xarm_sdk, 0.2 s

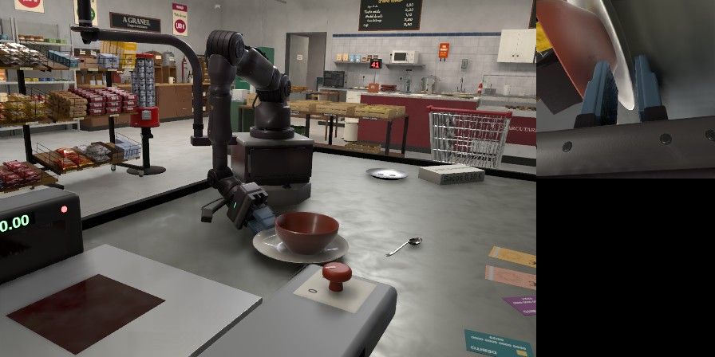R 328 -119 13, 78 42 -47, -41 -22 -88, 20. Camera 1189 -414 360, -92 31 -25, 32 95 3
arm.set_servo_cartesian([328.4, -118.7, 13.4, -118.0, 0.1, -62.0])
arm.set_gripper_position(184)

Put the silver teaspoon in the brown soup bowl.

arm.set_servo_cartesian([317.7, -124.0, 18.6, -119.0, 0.0, -62.5])
arm.set_gripper_position(292)
